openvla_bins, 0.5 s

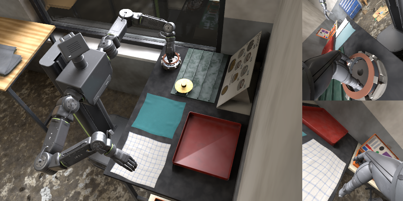R -119 300 1347, 14 56 81, 90 28 -34, 81, tips 13 -10 103, 18 89 104, 3 90 105, -11 90 102, -24 88 86. L 133 -290 1862, 27 57 77, 22 -82 53, 45, tips 11 -1 106, 12 -81 106, 5 -37 63, -8 -34 56, -18 -33 50. Base. Camera 1422, -14 -56 -81

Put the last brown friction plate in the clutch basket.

128 128 128 128 128 128 255 128 128 128 128 128 128 128 128 128 128 128 128 128 128 128 128 128 128 128 128 128 254 128 129 127 129 127 127 128 128 128 128 128 128 128 128 128 128 128 128
